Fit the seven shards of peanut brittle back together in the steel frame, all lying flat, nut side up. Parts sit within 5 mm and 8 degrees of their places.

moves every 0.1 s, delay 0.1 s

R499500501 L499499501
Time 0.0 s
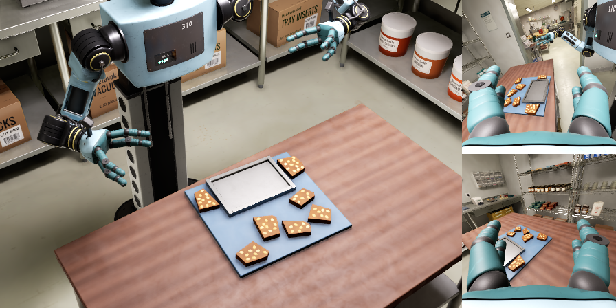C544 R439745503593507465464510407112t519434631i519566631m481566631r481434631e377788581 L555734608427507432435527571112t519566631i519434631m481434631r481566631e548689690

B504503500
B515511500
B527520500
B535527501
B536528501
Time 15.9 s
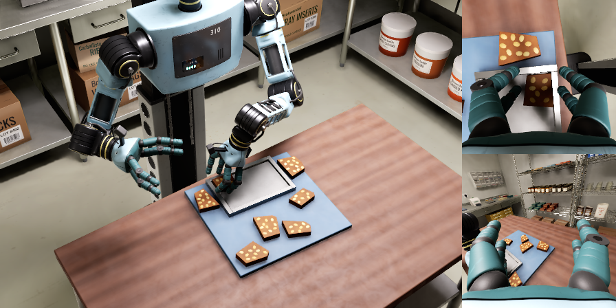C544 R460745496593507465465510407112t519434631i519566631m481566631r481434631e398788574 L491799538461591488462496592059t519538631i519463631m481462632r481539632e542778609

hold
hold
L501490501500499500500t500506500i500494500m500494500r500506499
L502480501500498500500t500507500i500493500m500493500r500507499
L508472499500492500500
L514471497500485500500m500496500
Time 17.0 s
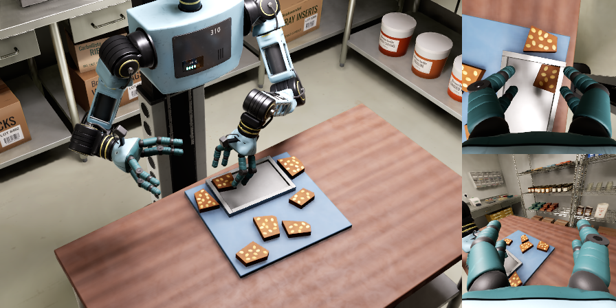C544 R460745496594507465465510407112t519434631i519566631m481566631r481434631e398788574 L500789535467592477436496576072t519545631i519456631m481456631r481544631e543777608

L524500495499476500500
L524500495499476500500
L524500495499476499500
L524499496500476499500
L524499496500475499500
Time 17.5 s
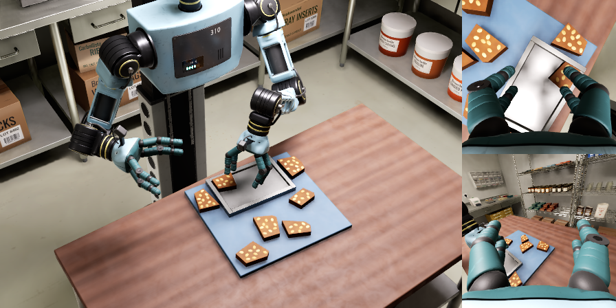C544 R460745496593507465465510407112t519434631i519566631m481566631r481434631e398788574 L511789531478591466412497547072t519545631i519456631m481455631r481544631e545779612

L524499496500476499500
L524500496499476499500
L525500496499476499500
L525499497500476499500
L524499497500476499500e501499499
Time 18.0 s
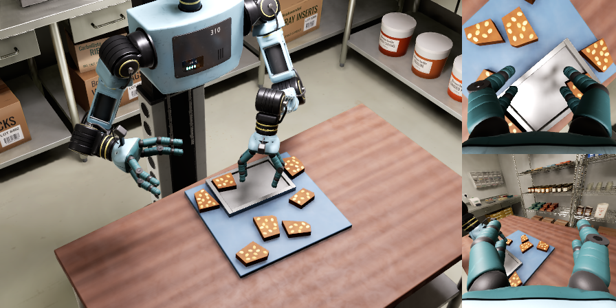C544 R460745496593507465465510407112t519434631i519566631m481566631r481434631e398788574 L521789529492592460401498514072t519545631i519456631m481455631r481544631e544780613

L524499497500476499500e501498499
L524500497499475499500e500498498
L524499497499475499500
L524500497500476500500
L524499497500476500500
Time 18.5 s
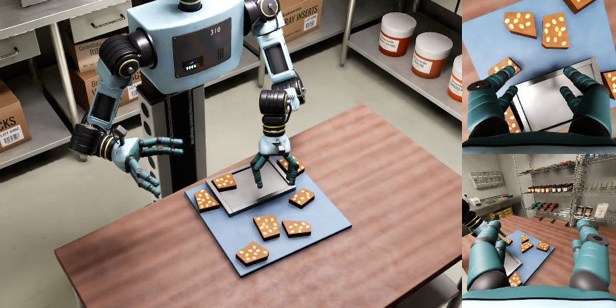C544 R460745496593507465465510407112t519434631i519566631m481566631r481434631e398788574 L531789527507592460402498479072t519545631i519456631m481455631r481544631e544779612

L524499497500476499500
L524499497500476499500
L524499498500476499500
L524500498500476499500
L524500498500476499500
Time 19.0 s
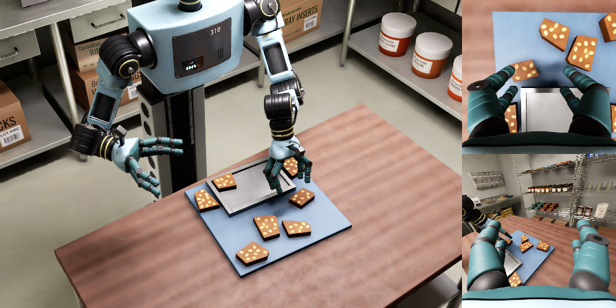C544 R460745496593507465465510407112t519434631i519566631m481566631r481434631e398788574 L541789526519592465414499450072t519545631i519456631m481455631r481544631e543778610

L524500498500476499500
L524503498500476499500e500494492
L522508499500477499500
L518515499500481499500
L513518500500487500500
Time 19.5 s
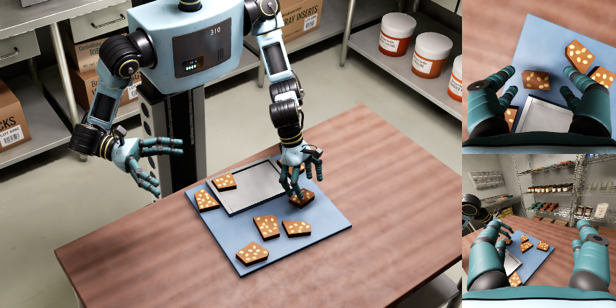C544 R460745496593507465465510407112t519434631i519566631m481566631r481434631e398788574 L551792524531592475437500422072t519545631i519456631m481455631r481544631e542776606

L507514501500493500500
hold
hold
hold
hold
L500508501
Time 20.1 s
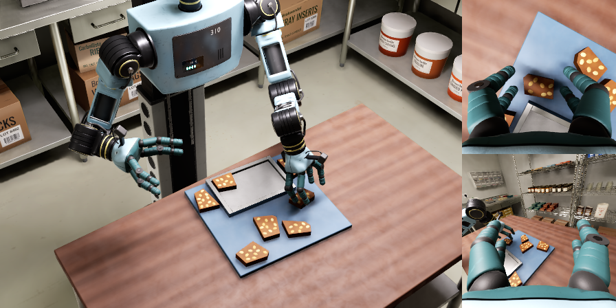C544 R460745496593507465465510407112t519434631i519566631m481566631r481434631e398788574 L553795524533592477442500418072t519545631i519456631m481455631r481544631e541776606

L501515501500499500500
L501519501
L500516501
L500510501
hold
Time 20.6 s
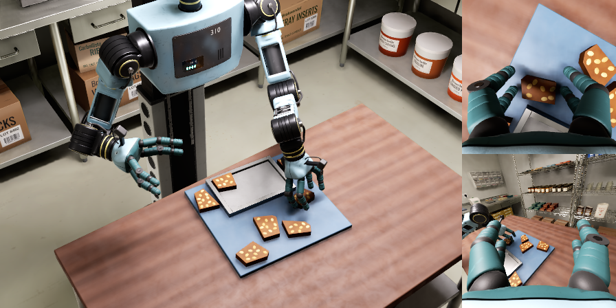C544 R460745496593507465465510407112t519434631i519566631m481566631r481434631e398788574 L553801524533592477443500418072t519545631i519456631m481455631r481544631e540778608

hold
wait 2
Lm500510500r500491500
hold
Lm500509500r500491500
Lm500508500r500492500
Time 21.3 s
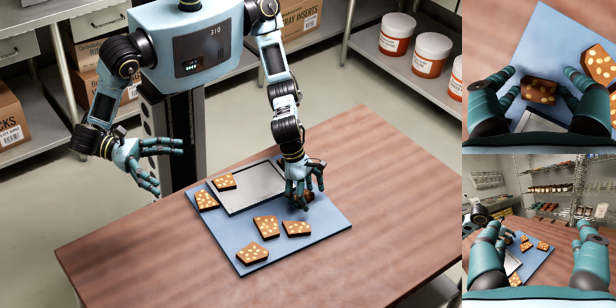C544 R460745496593507465465510407112t519434631i519566631m481566631r481434631e398788574 L553802524533592477443500418072t519545631i519456631m481462631r481538631e540778608

Lm500509499r500492500
Lm500509499r500492500
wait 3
L500494501r500492499
L500488502
L499478502499502500500
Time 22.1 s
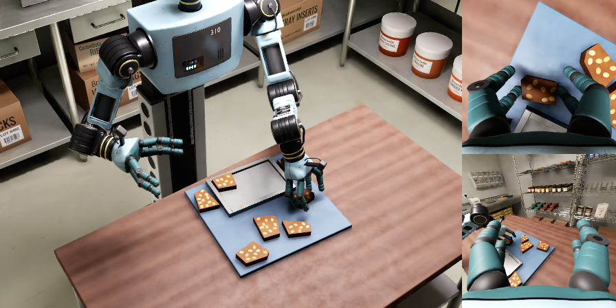C544 R460745496593507465465510407112t519434631i519566631m481566631r481434631e398788574 L553800524533592477443500418072t519545631i519456631m481463631r481537631e540778608

L497470503500504500500
L491469504500511500500e507493496
L485473505500518500500e508496500
L481483506500523499500e508501505
L480491507500525500500e506504508
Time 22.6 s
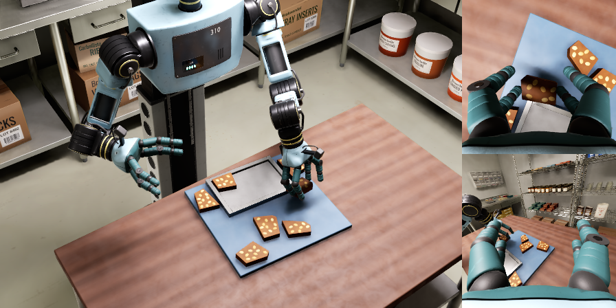C544 R460745496594507465465510407112t519434631i519566631m481566631r481434631e398788574 L549790525529591471430500429072t519545631i519456631m481463631r481537631e542776607

L479496507500525500500
L479499508500525500500
L479499507500525500500
L479500508500526500500
L479500508500526501500
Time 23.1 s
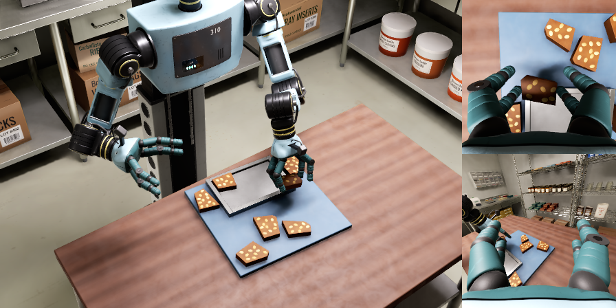C544 R460745496594507465465510407112t519434631i519566631m481566631r481434631e398788574 L540789527517591463409501459072t519545631i519456631m481464631r481537631e544779612

L479499508500526501500
L479499508500525501500
L478499508500525500500
L478500509500525500500e507500505
L479500509500526500500
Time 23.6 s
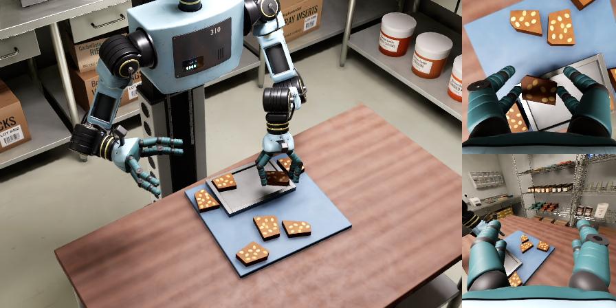C544 R460745496594507465465510407112t519434631i519566631m481566631r481434631e398788574 L531789530504591459400500491072t519545631i519456631m481464631r481537631e545780614

L479499509500526500500
L479499509500526501500
L479499509500525501500
L478499510500525501500
L478499510500525500500
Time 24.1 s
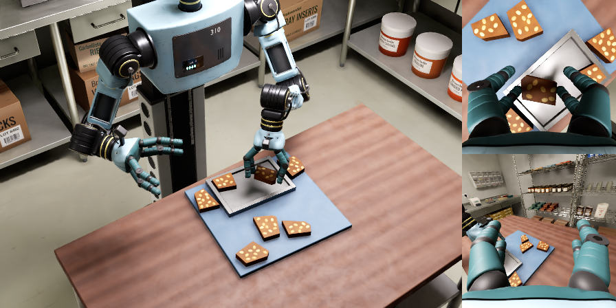C544 R460745496594507465465510407112t519434631i519566631m481566631r481434631e398788574 L522789533489591461404500527073t519545631i519456631m481464631r481537631e548780616

L478500510500526500500
L479500510500526500500
L479500510500526500500
L479499510500525500500
L479500510500525500500
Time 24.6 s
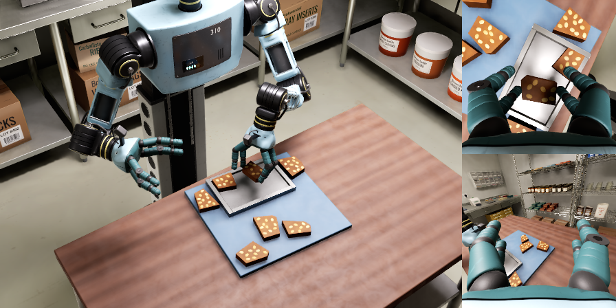C544 R460745496593507465465510407112t519434631i519566631m481566631r481434631e398788574 L512789538475591468423501563073t519545631i519456631m481464631r481537631e549779616

L479502510500525500500
L481505510501525501500
L484510509501521501500
L488513507500515501500
L493511505500508500500
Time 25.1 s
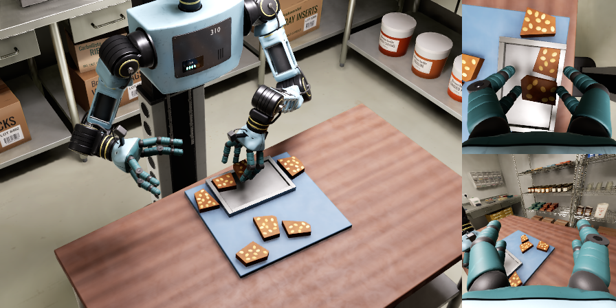C544 R460745496593507465465510407112t519434631i519566631m481566631r481434631e398788574 L504792541466591479447500585073t519545631i519456631m481464631r481537631e549779615

hold
L500501502500501500500
hold
hold
hold
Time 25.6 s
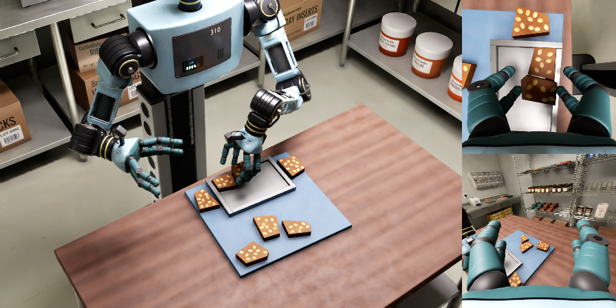C544 R460745496593507465465510407112t519434631i519566631m481566631r481434631e398788574 L503793542465591480449500586073t519545631i519456631m481464631r481537631e549779615

L501502501502500501500
L502504501504500502500
L502507500
L501508500
L501507500
L500506501
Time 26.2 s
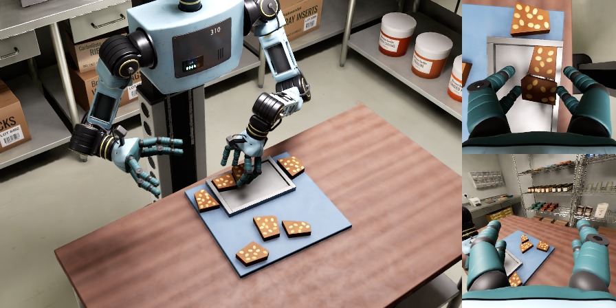C544 R460745496593507465465510407112t519434631i519566631m481566631r481434631e398788574 L504796541463591483449496586073t519545631i519456631m481463631r481537631e548779615

L499507501
L498509502
L498508502
hold
hold
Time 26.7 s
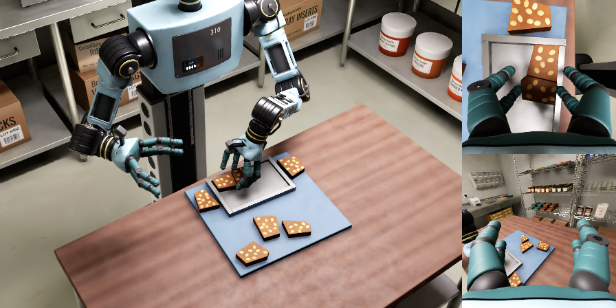C544 R460745496593507465465510407112t519434631i519566631m481566631r481434631e398788574 L503799541463591483449496586073t519545631i519456631m481463631r481537631e548780616

hold
Lm500492500r500507500
Lm500490500r500510500
hold
Lm500494500r500507500
Lm500499500r500501500
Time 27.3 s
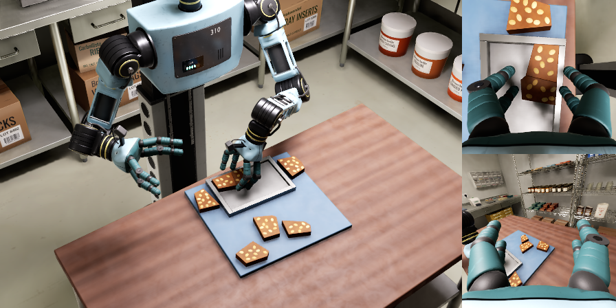C544 R460745496593507465465510407112t519434631i519566631m481566631r481434631e398788574 L503799541463592483449496586073t519545631i519456631m481455631r481545631e548780616

Lm500501500r500498500
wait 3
L501489501t500501500i500498500m500499500r500501500
L502480499500498500500
L507472493500492500500
L513471486500485500500e508486485
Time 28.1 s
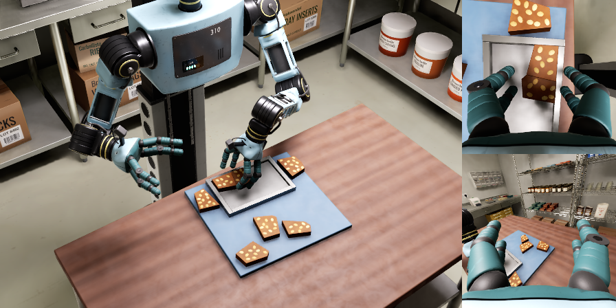C544 R460745496593507465465510407112t519434631i519566631m481566631r481434631e398788574 L503796541464591483448496585074t519545631i519455631m481455631r481545631e548779614

L518478480500480500500e512484487
L521487477499477500500e511487490
L522495476499476500500
L523498476499476499500
L522499477499476499500
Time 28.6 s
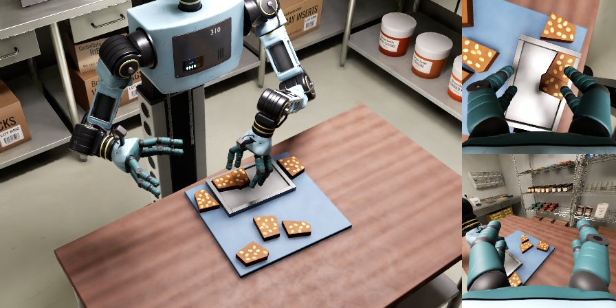C544 R460745496593507465465510407112t519434631i519566631m481566631r481434631e398788574 L511789532470592473426496567075t519545631i519454631m481454631r481545631e551774610

L522499477499475499500
L523499477499475499500
L523499477499475499500
L523499477499476499500
L523500477499476499500
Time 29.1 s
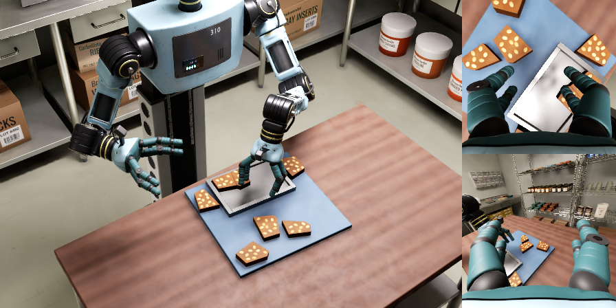C544 R460745496593507465465510407112t519434631i519566631m481566631r481434631e398788574 L521789521483592464407497537075t519545631i519454631m481454631r481545631e549772606

L522499477499476499500
L522499477499475499500
L522500478499475499500
L523499478499475499500
L523499478499476499500
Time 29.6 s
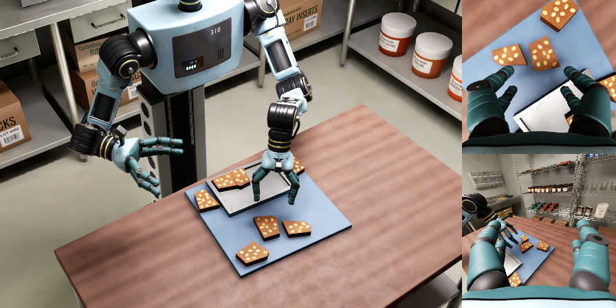C544 R460745496593507465465510407112t519434631i519566631m481566631r481434631e398788574 L529789512495592461400498506075t519545631i519454631m481454631r481545631e547769602

L523499478499476498500
L522500478499476498500
L522500478499475498500
L522504478499475499500
L521508480499476499500
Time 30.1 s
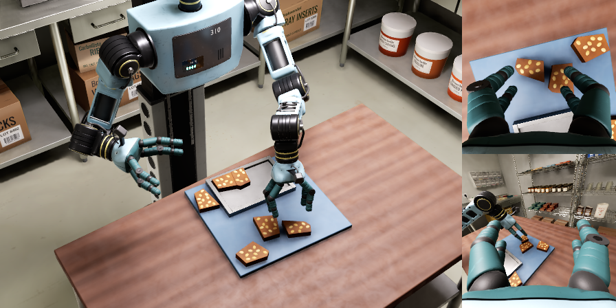C544 R460745496593507465465510407112t519434631i519566631m481566631r481434631e398788574 L540789501512592462405499468075t519545631i519454631m481454631r481545631e542762594

L517514484500481499500
L512517490500487499500
L507514495
hold
hold
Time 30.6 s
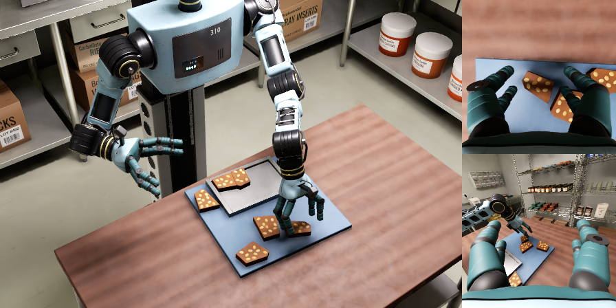C544 R460745496593507465465510407112t519434631i519566631m481566631r481434631e398788574 L546795495521591466415500448075t519545631i519454631m481454631r481545631e539757590

hold
hold
L500508502
L500515502
L500519502499499500500
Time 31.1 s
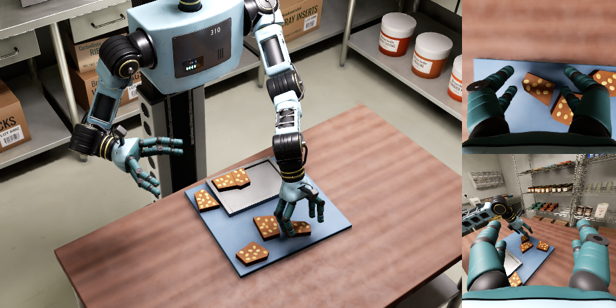C544 R460745496593507465465510407112t519434631i519566631m481566631r481434631e398788574 L546797495521591465415500448075t519545631i519454631m481454631r481545631e538758590

L500516502
hold
L500504502500500500500
hold
L500500501
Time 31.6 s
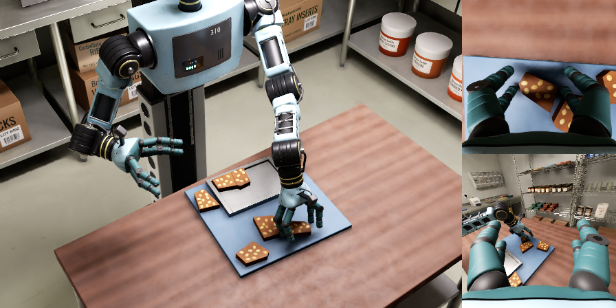C544 R460745496593507465465510407112t519434631i519566631m481566631r481434631e398788574 L546802495522591465415500447075t519545631i519454631m481454631r481545631e538759591

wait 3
Lm500510500r500490500
hold
Lm500510500r500490500
Lm500508500r500493500
Lm500509499r500491499
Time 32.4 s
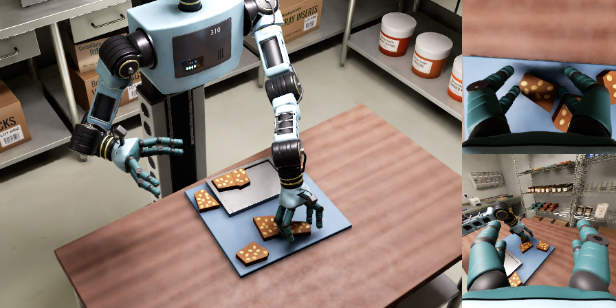C544 R460745496593507465465510407112t519434631i519566631m481566631r481434631e398788574 L546802495522591465415500447075t519545631i519454631m481462632r481538631e538759591

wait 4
L500494502
L500488502
L500480503500501500500e506494498
L499473505500502500500
L494469511500508500500
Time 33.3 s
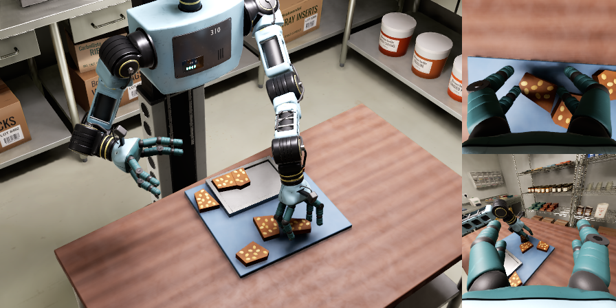C544 R460745496593507465465510407112t519434631i519566631m481566631r481434631e398788574 L546798495521591465415500448075t519545631i519454631m481462631r481538631e538759591

L489470518500514500500
L485478525500519500500
L483487529500522500500
L482494531500523500500
L481498531501524500500
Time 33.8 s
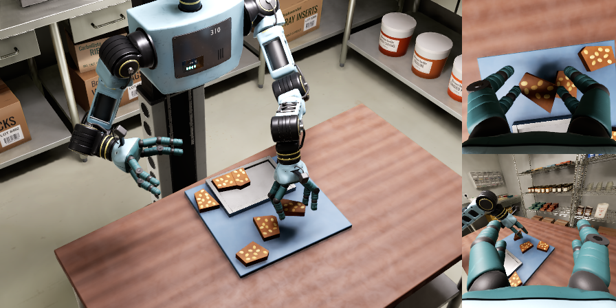C544 R460745496594507465465510407112t519434631i519566631m481566631r481434631e398788574 L540788504512591460404500471075t519545631i519454631m481462631r481538631e545765597

L481500531501524500500
L481500531501524500500e513514521
L481500531500524501500
L480500532501525501500
L481500532501524501500
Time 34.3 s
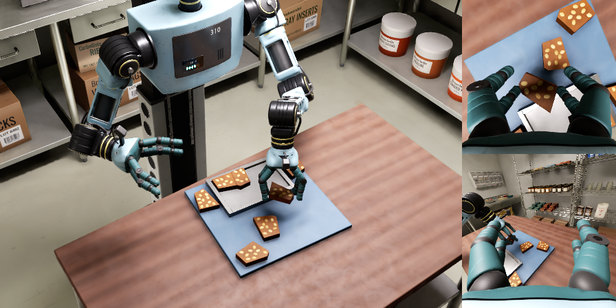C544 R460745496594507465465510407112t519434631i519566631m481566631r481434631e398788574 L531788517498591459400500505075t519545631i519454631m481462631r481538631e550772606

L481500532501524500500
L481500532500524500500
L481500532500524500500
L481500532501524501500
L481500532501524501500
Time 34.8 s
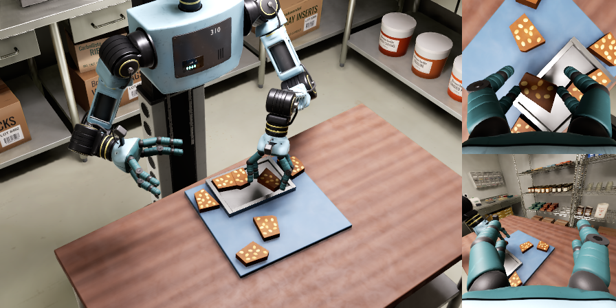C544 R460745496594507465465510407112t519434631i519566631m481566631r481434631e398788574 L524788528486591461406501535075t519545631i519454631m481462631r481538631e552775612

L481500532501524500500
L481501532500524500500
L482505531500524500500
L483509529501522501500
L487513523501517501500
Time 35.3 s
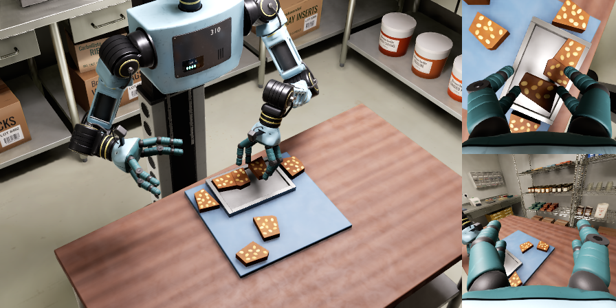C544 R460745496594507465465510407112t519434631i519566631m481566631r481434631e398788574 L515790542473591469425501567075t519545631i519454631m481462631r481538631e555778620

L491514516501511501500
L496511509500506500500
hold
hold
hold
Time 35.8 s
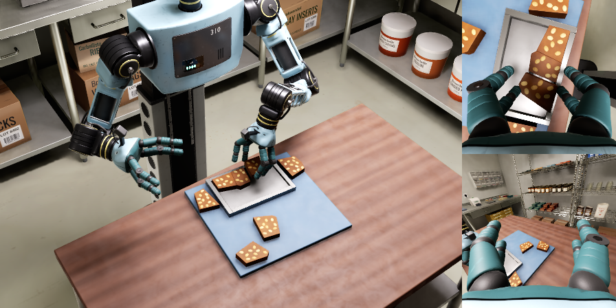C544 R460745496593507465465510407112t519434631i519566631m481566631r481434631e398788574 L513794546470591472433500574075t519545631i519454631m481462631r481538631e556780624

hold
L500501501503500502500
L501503501505500503500
L501506500505500502500
L501508500
L500507500
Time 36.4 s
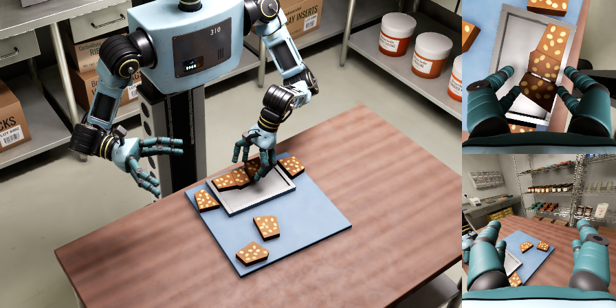C544 R460745496593507465465510407112t519434631i519566631m481566631r481434631e398788574 L513795546468592477433495574075t519545631i519454631m481462631r481538631e555779623

L500506501
L499508502
L499509502
L499508502
L499504502
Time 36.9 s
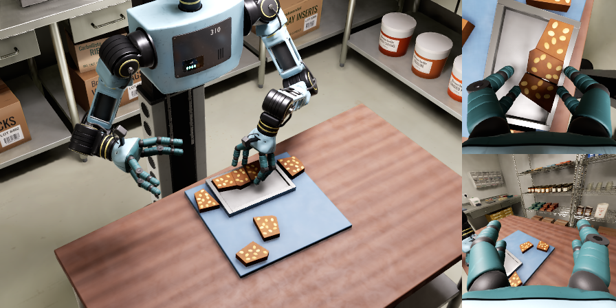C544 R460745496593507465465510407112t519434631i519566631m481566631r481434631e398788574 L513799546468592477433495574075t519545631i519454631m481462631r481538631e555780624

hold
hold
hold
Lm500491500r500509500
hold
Lm500490499r500510499
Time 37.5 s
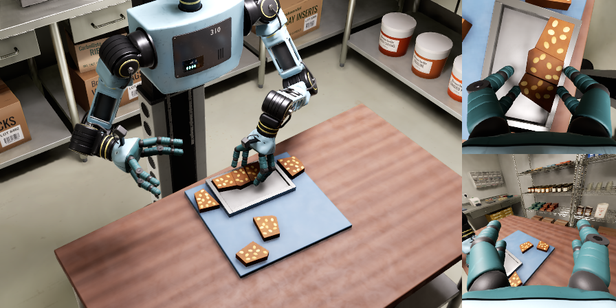C544 R460745496593507465465510407112t519434631i519566631m481566631r481434631e398788574 L513799546468592477433495574075t519545631i519454631m481459631r481540631e555780624

Lm500496500r500505500
Lm500501500r500500499
Lr500498500
hold
Lm500502500
Lr500499500
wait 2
L500490500500499500500t500501500m500498500r500501500
L501480497500497500500
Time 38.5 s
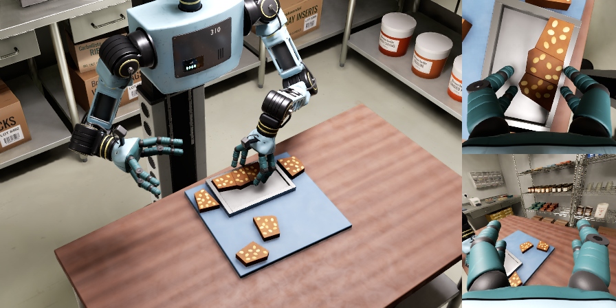C544 R460745496593507465465510407112t519434631i519566631m481566631r481434631e398788574 L513799546468592477433495574075t519545631i519454631m481456631r481545631e555780624

L503473487499491500500
L506474476499485500500
L508481466499479500500
L510489462499477499500
L510495461499476499500
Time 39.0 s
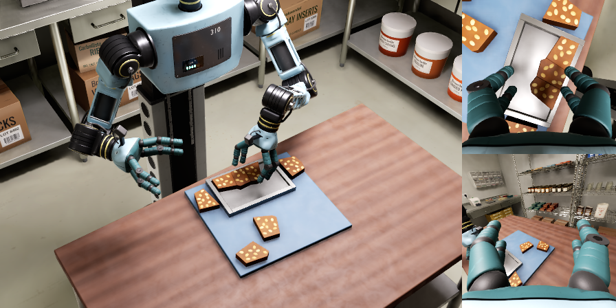C544 R460745496593507465465510407112t519434631i519566631m481566631r481434631e398788574 L515790538473592471421495561076t519546631i519454631m481454631r481546631e552777615

L510498461498475499500
L510499461498475499500
L510500461498475499500e489488477
L510499460498475498500
L510499461498475498500
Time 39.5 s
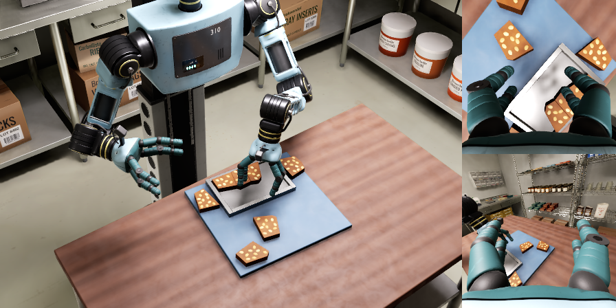C544 R460745496593507465465510407112t519434631i519566631m481566631r481434631e398788574 L519790520485592463405497530076t519546631i519454631m481454631r481546631e547772605

L510499461498474498500
L510500461499474499500
L510503461499475498500
L509507463499476498500
L508513471498481498500
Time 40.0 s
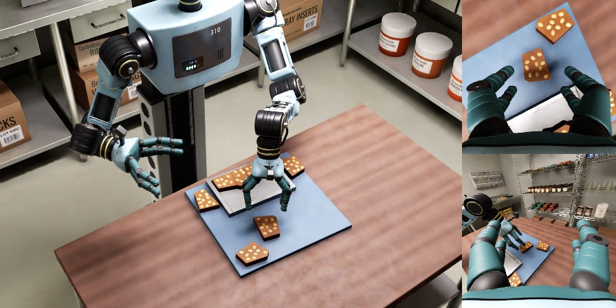C544 R460745496593507465465510407112t519434631i519566631m481566631r481434631e398788574 L523790505500592461400498497076t519546631i519454631m481454631r481546631e541766596

L506516480498486499500
L504513490
L502507497
hold
hold
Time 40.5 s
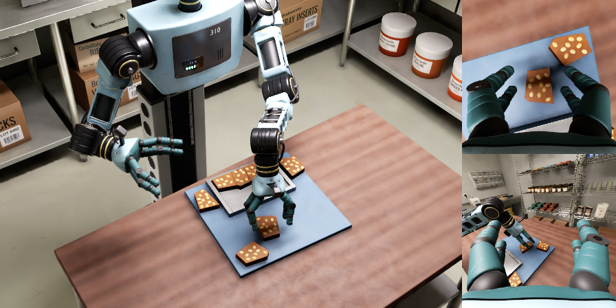C544 R460745496593507465465510407112t519434631i519566631m481566631r481434631e398788574 L525795496508591460402500478076t519546631i519454631m481454631r481546631e536762592

hold
L501508501t500495500i500505500m500505500r500495500
L501515501500499500500
L501519501t500499500i500501500m500501500r500499500
L500516501t500495500i500507500m500507500r500492500
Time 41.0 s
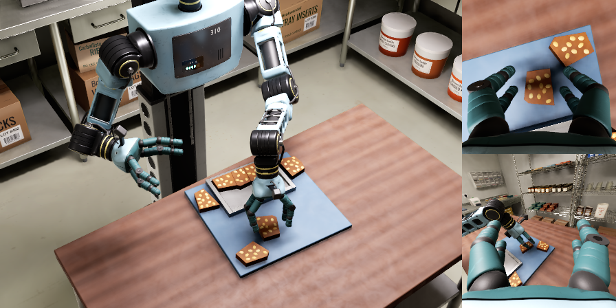C544 R460745496593507465465510407112t519434631i519566631m481566631r481434631e398788574 L525797496509591460402500478070t519543631i519457631m481457631r481543631e535762592

L500510502t500499500i500501500m500501500r500499500
L500505502t500495500i500507500m500507500r500492500
Lt500501500i500499500m500499500r500502500
hold
hold
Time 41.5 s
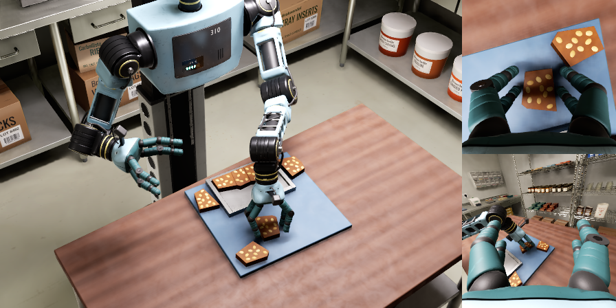C544 R460745496593507465465510407112t519434631i519566631m481566631r481434631e398788574 L525802496509591460403500478061t519539631i519462631m481461631r481537631e535764593

Lm500509500r500492500
Lm500509500r500492500
Li500499500m500509500r500492500
Lm500507500r500493500
Lm500509499r500492500
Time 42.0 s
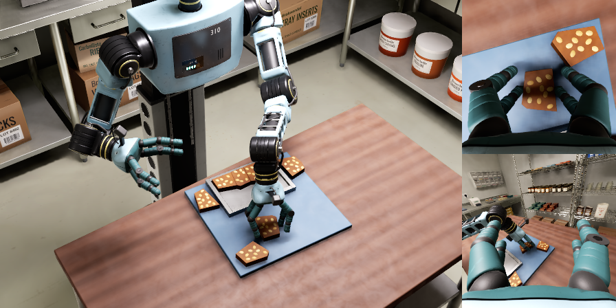C544 R460745496593507465465510407112t519434631i519566631m481566631r481434631e398788574 L525802496509591460403500478066t519541631i519459631m481467632r481534631e535764593

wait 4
L500495501
L500490501
L499481502
L497476505
L490473514500498500500e504499501
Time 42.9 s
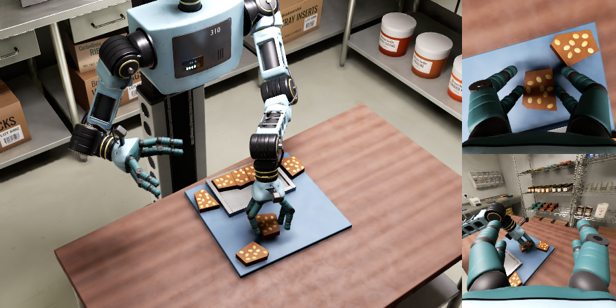C544 R460745496593507465465510407112t519434631i519566631m481566631r481434631e398788574 L525798496509591460403500478066t519541631i519459631m481467632r481534632e535763592

L481475523500497500500
L471480534500495500500
L465487541500494500500
L463494544501494500500
L464499542501494500500
